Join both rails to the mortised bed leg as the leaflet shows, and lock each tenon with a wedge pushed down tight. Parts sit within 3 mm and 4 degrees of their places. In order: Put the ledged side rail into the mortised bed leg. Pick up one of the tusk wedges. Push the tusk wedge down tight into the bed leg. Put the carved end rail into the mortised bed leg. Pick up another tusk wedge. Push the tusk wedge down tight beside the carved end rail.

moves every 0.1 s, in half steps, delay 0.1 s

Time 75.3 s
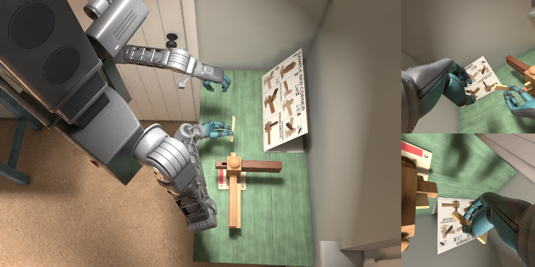C569 R510869388600504502496578563015t515534623i524565625m506563624r490543555e483820291 L501822411517598505401517501030t515476624i524431625m506430625r490460566e390804445

R434552535495480479500 L492592450533486510500
R450540524496484484500 L492594450533488508500
R467526516498490490500 L491596455531488509500
R485512508 L493592471524490506500
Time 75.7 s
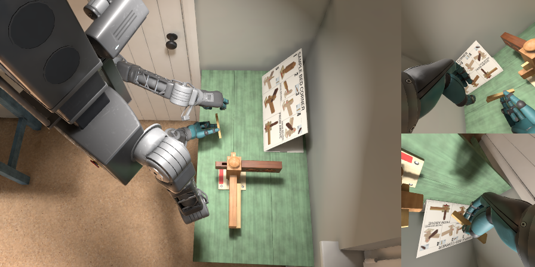C569 R498877394599491514499580560015t515534623i524565625m506563624r490543555e477823299 L499845400507595532401509493030t515476624i524431625m506430625r490460566e395810434

R497504503500498500500 L497582488517494504500e508512473
L499564502509498504500
L502542508
R500500500498500500500 L501520506500500500500
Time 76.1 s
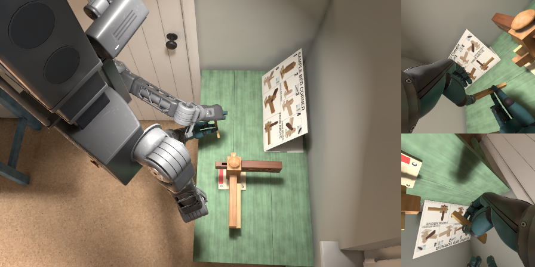C569 R498878395599491514498580560015t515534623i524565625m506563624r490543555e477823299 L499857401504593538401508492030t515476624i524431625m506430625r490460566e395812430

hold
hold
L499512506499496496500t500497500i500503500m500503500
L497524511499494494500t500496500i500501500m500502500r500500499
